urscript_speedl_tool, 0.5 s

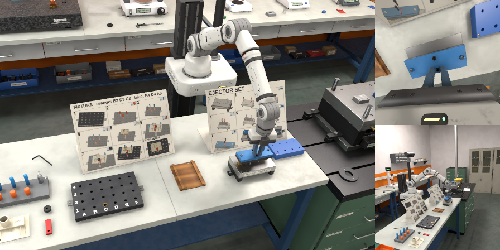R 385 1029 1116, 0 100 0, 99 0 16, 15. Base. Camera 1150, 5 63 78, 100 -8 0

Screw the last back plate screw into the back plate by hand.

speedl(in_tool([0.000, 0.000, 0.000, 0.00, 0.00, -0.01]), a=5)
rq_move(238)
set_base([0.000, 0.000, 0.000])
